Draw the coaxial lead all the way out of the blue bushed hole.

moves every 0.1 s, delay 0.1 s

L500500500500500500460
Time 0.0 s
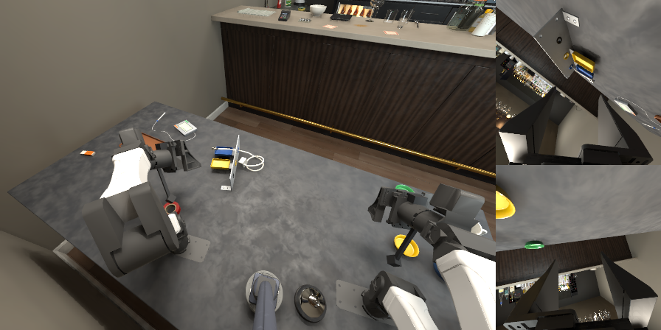C549 R603636321512560579402493521075 L448635366554551567417543535075

L502500502500502502460
L507500504500504504460
L512499508501507508479
L517497511502511511500
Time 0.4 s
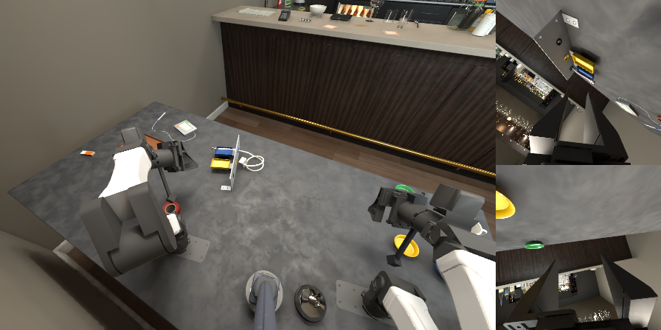C549 R603636321512560579402493521075 L450635366555553565417541537028

L521496514502513514500
L524496516502514515500
L525497517502515516500
L525497516502516516500
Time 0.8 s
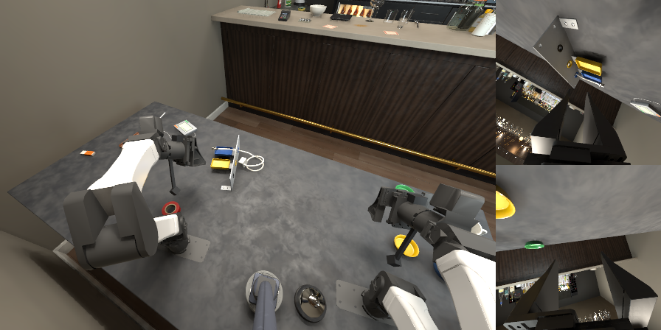C549 R603636321512560579402493521075 L457634371555561557418527551028

L525497516502516516500
L525496516502516516500
L526497516502516516500
L526498516502516516500
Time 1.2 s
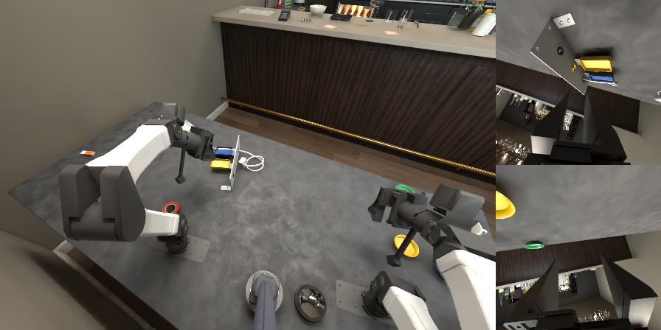C549 R603636321512560579402493521075 L465633376553570548426511566028

L526498515502516516500
L525498515501516517500
L525498515501516517500
L525498515501516516500
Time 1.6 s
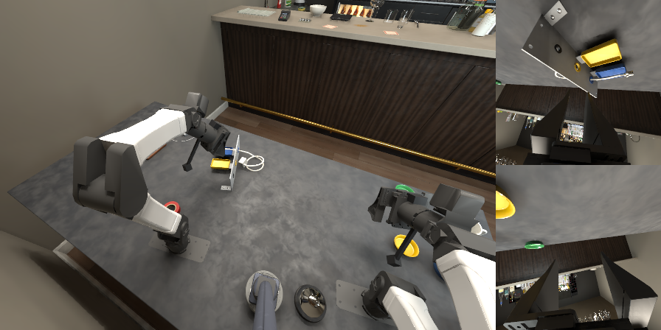C549 R603636321512560579402493521075 L474633381547578540439496579028

L525498515501516516500
L525498516502516516500
L525499516502516517500
L525500515501516517500
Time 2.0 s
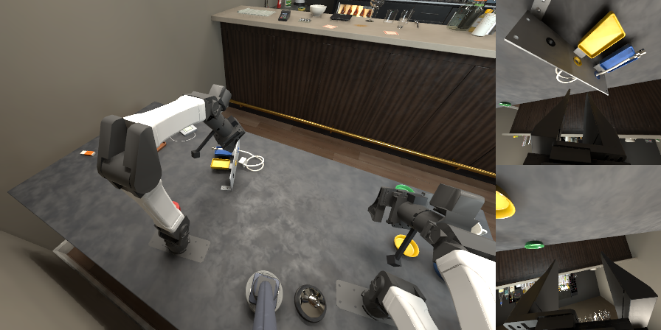C549 R603636321512560579402493521075 L483632387539586534457484589028

L525501516501516516500
L524504517501516516500
L522508518501516516500
L520513518501516517500
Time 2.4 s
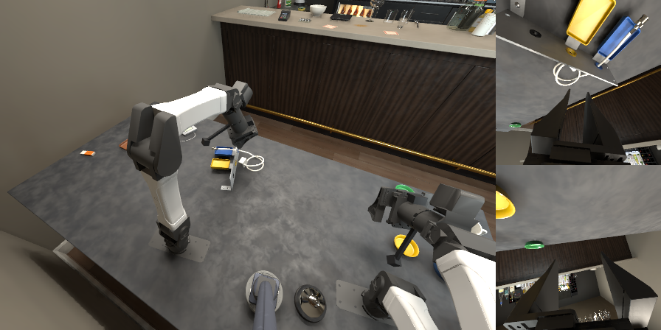C549 R603636321512560579402493521075 L491632393527592529478476595028

L517516518501516516500
L513518517501515515500
L509520516501512512500
L507523515501509509500
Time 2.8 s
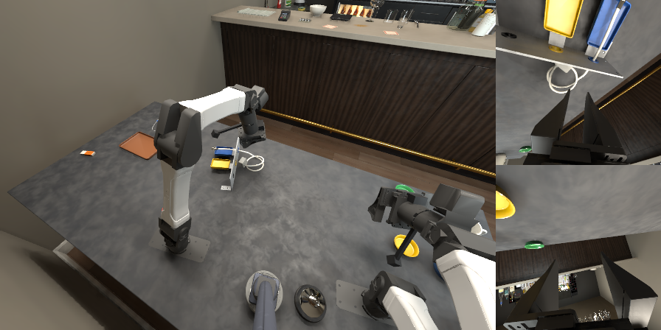C549 R603636321512560579402493521075 L496638399515595527500473596028

L504524513
L503521511
L504514508
hold
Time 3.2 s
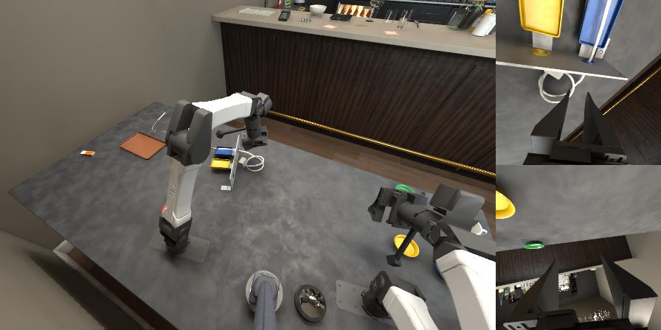C549 R603636321512560579402493521075 L498645403512596527507473596028

hold
L499504501
hold
L497510504500500503500
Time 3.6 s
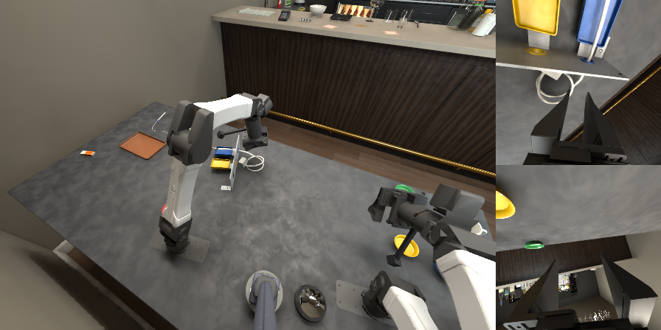C549 R603636321512560579402493521075 L498646404512596527507472596028

L493519508499501507500
L491527512499501510500
L491531514499501512500
L494527513500501510500
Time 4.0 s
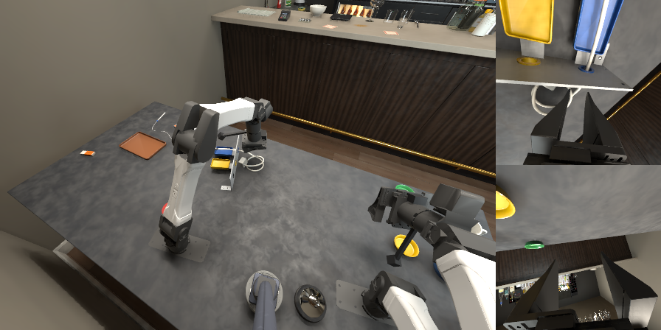C549 R603636321512560579402493521075 L496652406504597525510474596028

L496521510
L498513507
hold
hold
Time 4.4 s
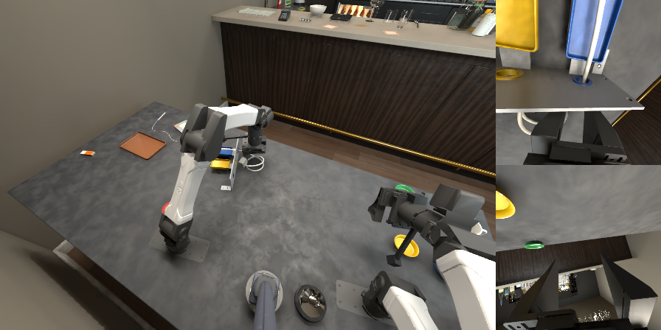C549 R603636321512560579402493521075 L495658409498597526512475596028

L498504501
L498504501500500501472
hold
hold
L498504501
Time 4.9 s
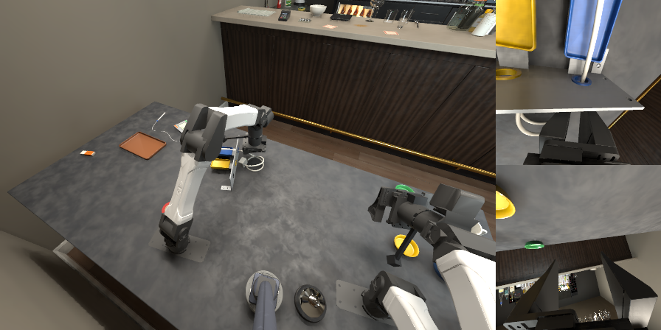C549 R603636321512560579402493521075 L495658409499597526512474596015

hold
L498507500
L498514498501500500500
L497519497
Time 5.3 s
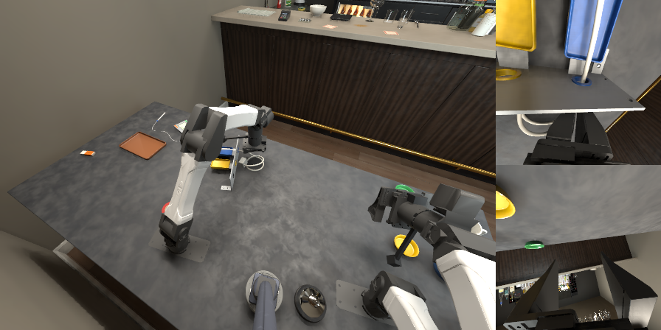C549 R603636321512560579402493521075 L495659409499597526512474596005

L497521495
L500519494
L503516492497500500500
L509513492497500499500
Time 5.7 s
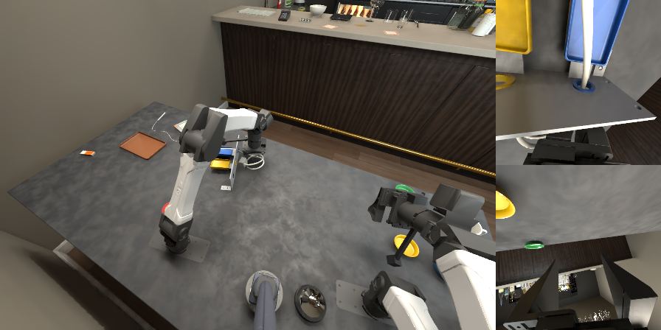C549 R603636321512560579402493521075 L496662409499596530512471595005

L515511491496500499500
L523510490496500498500
L529508491496501497500
L531506491
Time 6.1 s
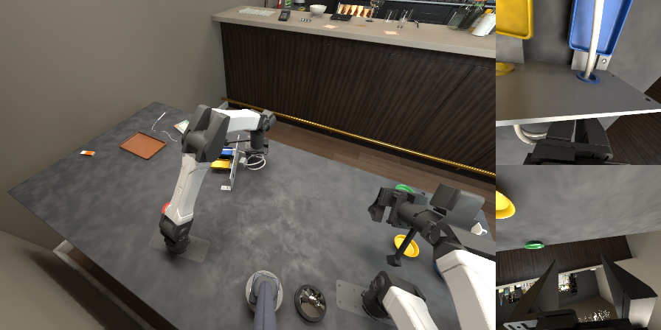C549 R603636321512560579402493521075 L500662408501596529511471595005

L531504492
L526503492
L519504493
hold
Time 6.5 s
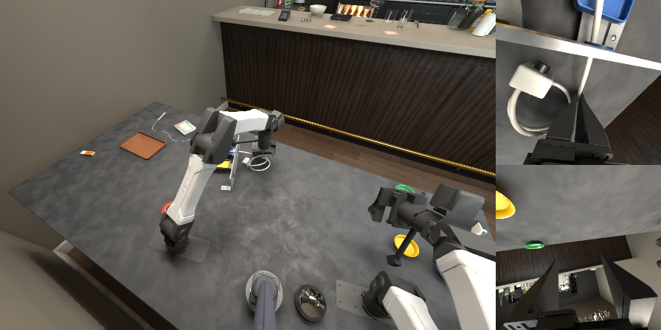C549 R603636321512560579402493521075 L507662407502596529511471595005

hold
hold
L506505496498500498520
hold
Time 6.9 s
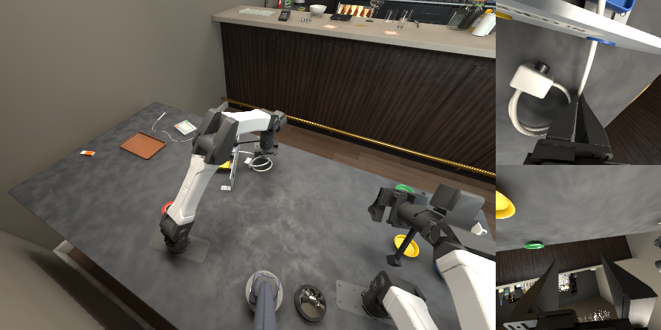C549 R603636321512560579402493521075 L509661407502596528511472595005

hold
hold
L503504497
L495500498498501501500
